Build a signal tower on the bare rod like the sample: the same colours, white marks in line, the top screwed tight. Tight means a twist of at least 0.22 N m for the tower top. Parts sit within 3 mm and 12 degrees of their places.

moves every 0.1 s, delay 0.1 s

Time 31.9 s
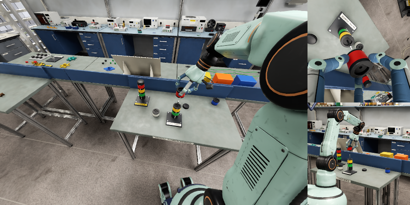C547 R538594357459591497409459494047t500469645i528515646m473515646e552514277

R500507499500503500500
R500509499
R500511499500501500500m514497496
R500511500
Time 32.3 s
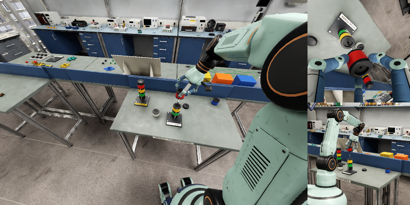C547 R538597357459591498409459496047t500469645i528515646m473515646e552514277

R500511501
R500512500
R500512500m513496496
R500513500
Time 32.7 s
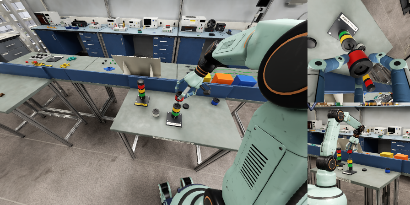C547 R538603357459591498409459496047t500469645i528515646m473516646e552514279

R500519500
R500523500
R500523500
R500519500
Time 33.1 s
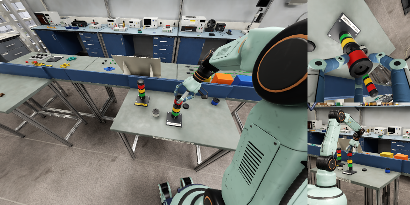C547 R538612357459591498409459496046t500470645i528515646m473516646e552516282

R500514500500501500500i485496495
R500509499
R500506500
hold
